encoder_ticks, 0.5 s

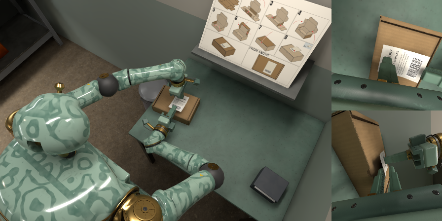R joints 73 22 -106 106 -2 -100 45, 575 -25 710, 97 16 -18, 18 3 98, 12. L joints 91 -5 -74 41 99 -99 -7, 661 -11 699, 2 -10 -99, -99 -17 0, 0. Torso joints 146. Base. Camera 197 -344 1669, 33 32 -89, 58 -81 -8
2883,2297,845,3257,2031,909,2558,12,3079,1996,1206,2515,3173,920,1972,0,146,0,0,2048

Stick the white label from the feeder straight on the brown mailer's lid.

2868,2331,848,3313,2023,881,2552,12,3074,1992,1205,2503,3167,931,1961,0,145,0,0,2048
